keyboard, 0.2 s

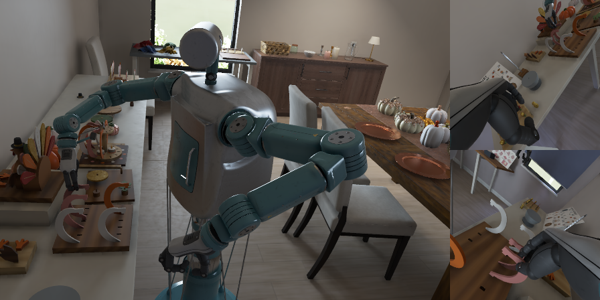R -459 731 1098, 8 100 2, 17 1 -99, 1, tips 15 38 124, 24 54 125, 7 54 125. L -27 626 620, 0 100 0, 100 0 -9, 20, tips 17 -22 106, 17 -71 108, 6 -44 74. Base. Camera 907, 5 43 90, 99 -11 0

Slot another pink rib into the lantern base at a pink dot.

R> d3 r25 w21 e1 x1 L> x1
